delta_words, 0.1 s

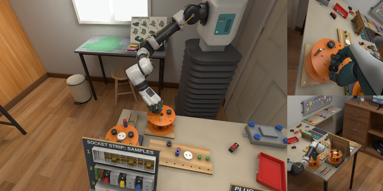R 33 574 552, 0 100 1, 78 1 -63, 19, tips 15 32 123, 24 66 125, 6 66 125, -9 40 60, -21 40 54. Base. Camera 685, -2 65 76, 100 4 0

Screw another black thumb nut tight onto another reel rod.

R right 0 cw 21 close 15t501513496i499491498m500490497r500501498l500501498 B500500500
